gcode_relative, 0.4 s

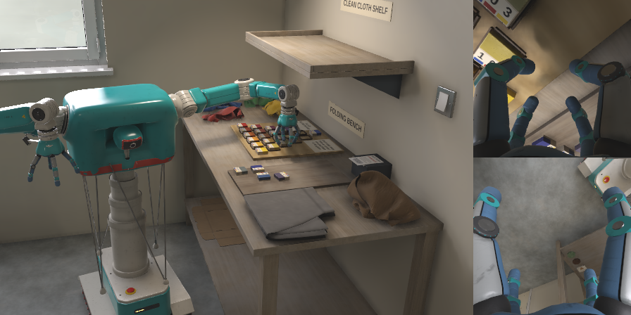R 419 -317 956, 0 1 -100, 0 100 1, 126, tips 0 -73 123, 72 0 123, 0 72 123, -72 0 123. L 285 652 873, 1 0 -100, 20 98 1, 54, tips 0 34 123, 34 0 123, 0 -33 123, -33 0 123. Base. Camera 1997 -448 1623, -83 41 -38, 44 90 1

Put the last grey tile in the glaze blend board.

T1 G91 G1 X0.3 Y0.0 Z-0.2
T2 G91 G1 X52.1 Y-80.6 Z0.2 A-0.3 B0.5 C0.5 S53.4
